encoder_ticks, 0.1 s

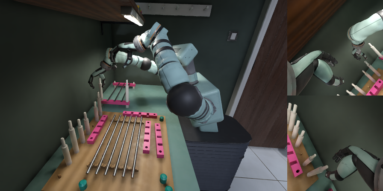R joints 131 29 -72 54 108 -90 63, 698 52 212, 0 0 -100, 94 34 0, 40, tips 12 13 104, 18 65 105, 4 66 105. L joints 143 83 -63 111 115 -100 85, 537 176 385, 41 -8 -91, -89 16 -42, 43, tips 9 -11 104, 18 -67 106, 4 -67 105. Torso joints 73. Base. Camera 394 778 512, 4 -90 -42, -100 -6 4
3540,2383,1233,2663,3280,1022,2760,40,12,13,104,18,65,105,4,66,105,3670,2995,1337,3314,3353,905,3018,43,9,-11,104,18,-67,106,4,-67,105,73,0,0,2048

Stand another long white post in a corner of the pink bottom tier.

3533,2374,1231,2655,3268,1033,2756,40,12,13,104,18,66,105,4,66,105,3670,2994,1337,3313,3352,905,3017,43,9,-11,104,18,-66,106,3,-66,106,73,0,0,2048
